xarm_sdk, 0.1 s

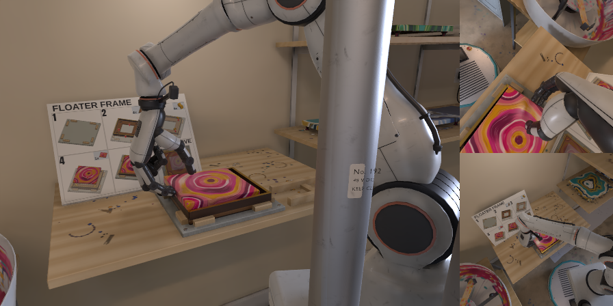R 447 378 927, 24 -54 -81, -32 74 -59, 53, tips 21 30 177, 33 104 178, 9 104 178, -14 57 94, -30 56 84. Base. Camera -340 278 1240, 95 -4 -30, -5 -100 -2
arm.set_servo_cartesian([447.0, 377.8, 927.3, -143.8, 0.1, -156.4])
arm.set_gripper_position(329)
arm.move_thumb(21.2, 29.7, 176.6)
arm.move_index(33.5, 103.5, 178.0)
arm.move_middle(9.0, 103.8, 177.9)
arm.move_ring(-13.8, 56.6, 93.9)
arm.move_little(-30.1, 55.6, 84.3)
base.move(0.0, 0.0, 0.0)

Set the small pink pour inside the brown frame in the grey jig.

arm.set_servo_cartesian([450.3, 371.7, 927.6, -143.7, 0.1, -156.4])
arm.set_gripper_position(325)
arm.move_thumb(21.5, 29.7, 176.2)
arm.move_index(33.4, 103.2, 177.9)
arm.move_middle(9.0, 102.9, 177.7)
arm.move_ring(-13.8, 56.7, 94.0)
arm.move_little(-30.0, 55.6, 83.7)
base.move(0.0, 0.1, 0.0)
